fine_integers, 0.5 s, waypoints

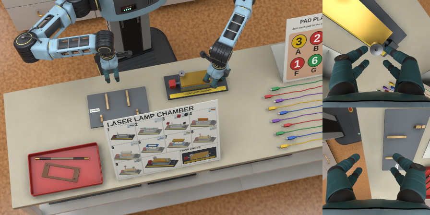R 350 -199 937, 0 0 -100, 98 -21 0, 70, tips 19 -43 131, 19 43 131, -19 43 131, -19 -43 131. L 522 187 892, 0 0 -100, -44 90 0, 35, tips 18 26 131, 19 -25 132, -19 -25 131, -19 24 131. Base. Camera 1239 -310 2625, -36 13 -92, 36 93 -1
35021,-19943,93709,24433,19736,41,7005,1855,-4294,13073,1857,4331,13105,-1857,4311,13098,-1857,-4280,13105,52168,18670,89208,7085,-30603,-5,3478,1831,2550,13122,1857,-2548,13155,-1857,-2486,13106,-1857,2432,13052,0,0,0

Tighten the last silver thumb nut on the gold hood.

35036,-19960,93699,24426,19732,32,7009,1855,-4324,13070,1857,4324,13104,-1857,4278,13099,-1857,-4380,13099,52186,18702,89152,7423,-30506,-16,2457,1831,2050,13122,1857,-1948,13155,-1857,-1986,13106,-1857,1532,13152,6,7,3
